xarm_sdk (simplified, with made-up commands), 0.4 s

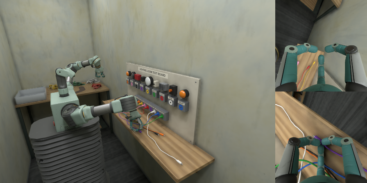R 466 -309 7, 0 -59 -81, 1 81 -59, 6, tips 0 -11 130, 10 4 133, -10 5 132. L 435 484 282, 29 51 -81, 40 71 58, 22, tips 0 19 133, 16 -10 133, -17 -9 133. Base. Camera 4 -1182 640, 44 84 -31, 88 -48 -4
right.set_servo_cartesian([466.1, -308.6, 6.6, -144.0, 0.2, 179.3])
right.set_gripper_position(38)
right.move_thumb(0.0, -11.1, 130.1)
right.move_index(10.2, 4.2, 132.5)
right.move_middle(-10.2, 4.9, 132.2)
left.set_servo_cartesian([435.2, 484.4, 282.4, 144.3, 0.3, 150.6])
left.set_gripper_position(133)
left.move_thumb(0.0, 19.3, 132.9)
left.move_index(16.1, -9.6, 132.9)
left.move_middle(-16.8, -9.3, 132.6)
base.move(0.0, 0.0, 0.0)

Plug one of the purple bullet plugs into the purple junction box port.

right.set_servo_cartesian([465.5, -310.3, 37.8, -144.1, -0.1, 179.3])
right.set_gripper_position(0)
right.move_thumb(0.0, -8.6, 130.4)
right.move_index(3.6, 2.4, 128.3)
right.move_middle(-3.4, 2.1, 127.9)
left.set_servo_cartesian([435.4, 483.8, 282.6, 144.3, 0.3, 150.6])
left.set_gripper_position(132)
left.move_thumb(0.0, 19.2, 132.9)
left.move_index(16.0, -9.6, 133.0)
left.move_middle(-16.6, -9.7, 132.7)
base.move(0.2, 0.0, 0.0)
